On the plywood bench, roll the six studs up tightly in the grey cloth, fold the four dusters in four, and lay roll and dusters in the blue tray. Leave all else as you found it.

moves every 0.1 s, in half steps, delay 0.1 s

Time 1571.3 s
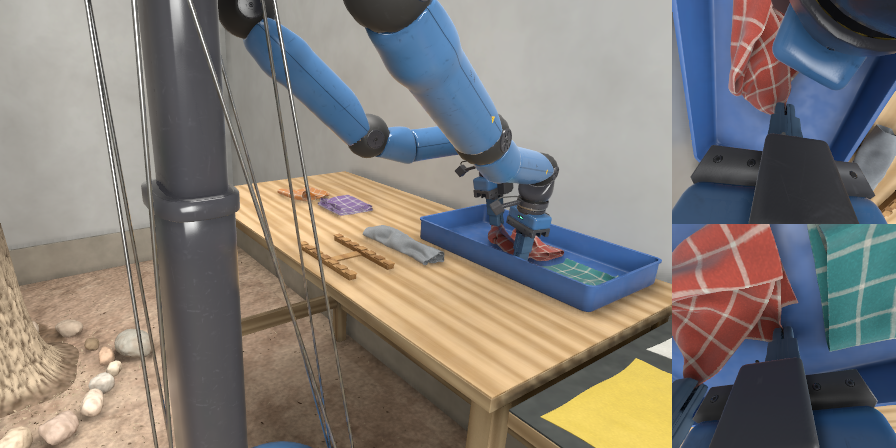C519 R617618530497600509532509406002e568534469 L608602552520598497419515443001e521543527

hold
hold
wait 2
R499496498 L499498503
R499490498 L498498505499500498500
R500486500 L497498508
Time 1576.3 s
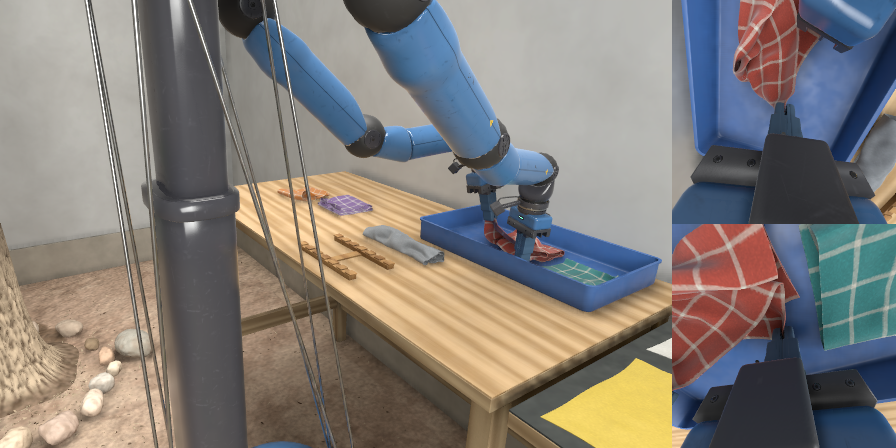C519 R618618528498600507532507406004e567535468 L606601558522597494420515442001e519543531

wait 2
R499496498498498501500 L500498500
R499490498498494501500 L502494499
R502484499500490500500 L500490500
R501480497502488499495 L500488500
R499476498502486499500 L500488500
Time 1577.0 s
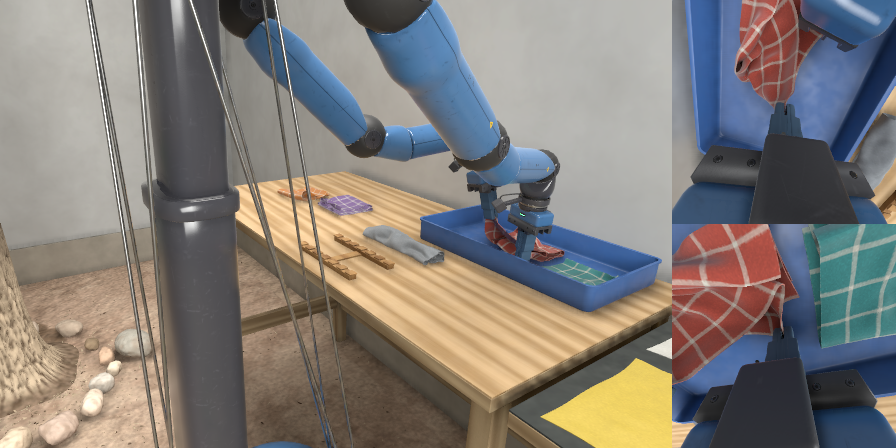C519 R618615527498600506538506408002e567536468 L606599558522597494420515442001e519543531

R499474498500484500500 L500486500
R500472500499484498500 L500486500
R500474500501482497500 L498486501
R501474502501478497500 L496486502
R501470502503476497500 L495484502502500499500
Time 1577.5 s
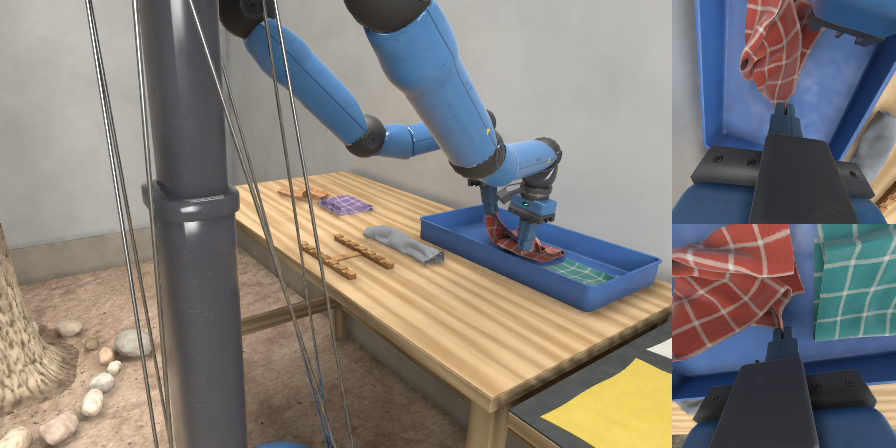C519 R618609527498600507552506415002e565539465 L606596558522597494420515442001e519543531

R501468502505474496500 L495482502504502498500
R501468502505472496500 L493482505
R502466504504470494500 L492482506504500498500
R502464504506468493500 L492482506504500498500
R500464504505466491500 L490480507504502498500
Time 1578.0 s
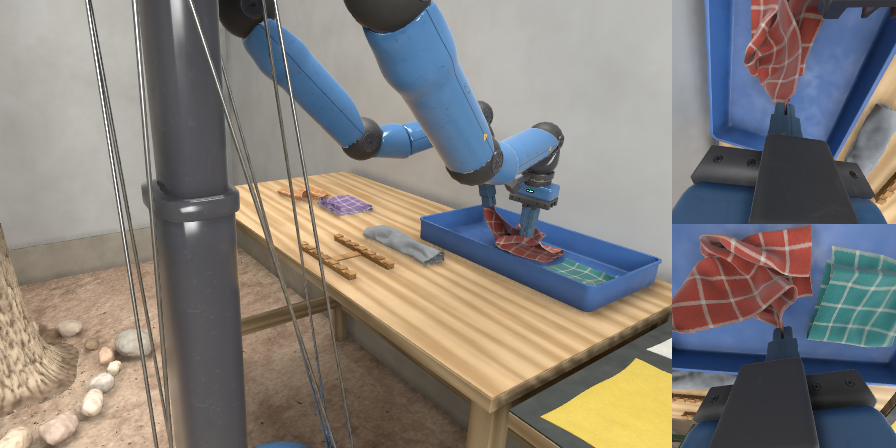C519 R618599528501599511573506432002e563542464 L604591559524597497420518443001e518545530

R502464504505466491500 L489478509505502498500
R502464505505466491500 L489478509505500498500
R502462504506464489500 L489478509505500498500
R502462504505464487500 L491478508505500498500
R502462504503466488500 L490476511505500498500
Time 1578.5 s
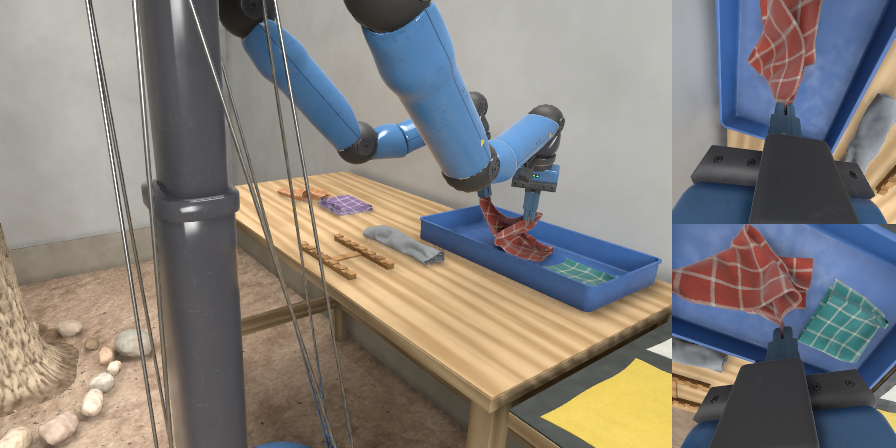C519 R619589529506598517592501460002e561544462 L601585562526597501420522445001e515547530

R502464504503468488500 L490476511505502498500
R502464504503470488500 L490476511505502498500
R502466504501472488500 L491476510504500498500
R503466501501472488500 L491476510503500497500
R503466501501474488500 L493474510505500496500
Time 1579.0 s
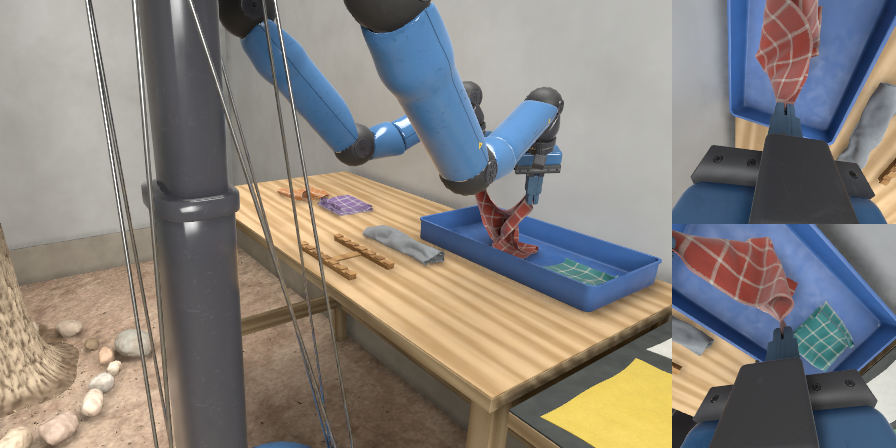C519 R620579530512597522599490488002e560546461 L599579565528596505420526446001e514548530

R503466501501476487500 L491474510505500496500
R502464499501476487500 L492470512505498496500
R502462499500476485500 L492468512505498496500
R504462498498476486500 L490464513505500496500
R503464497498476486500 L490464513505500496500
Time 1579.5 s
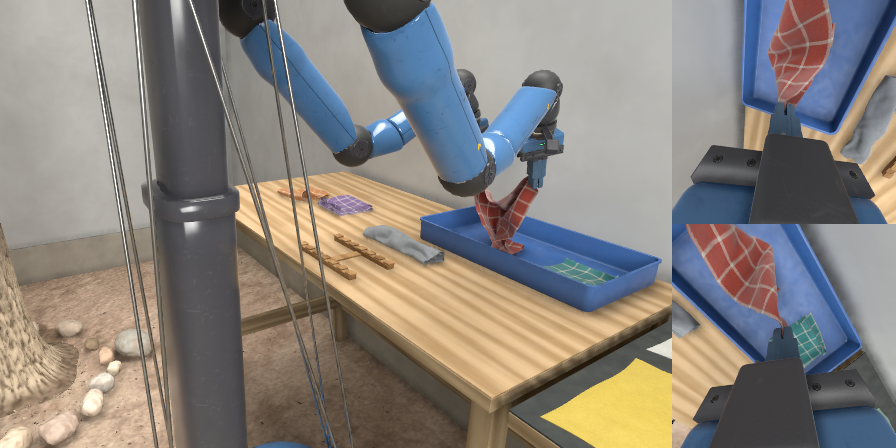C519 R620569530519595526597477512002e560546461 L597571568532594510421532447001e513549531

R503462497498478486500 L491464515506500493500
R504462498497480484500 L491462515506500493500
R505464498497480484500 L490462513507500495500
R505466496498480486500 L492462512507498495500
R504468494496482486500 L492466512504498494500
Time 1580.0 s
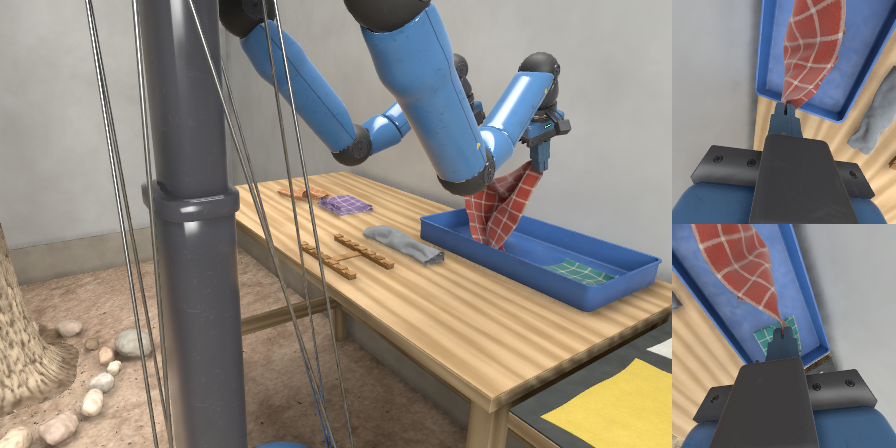C519 R621559529527592529588465532002e559546461 L594560572537592515423539449001e512549532

R503470497496484486500 L492468512504500494500
R504474498497486488500 L491470510505500496500
R503476497498488490500 L493474510505500496500
R503480497498490490500 L495478509503500497500
R501486497499492492500 L496484506501500497500
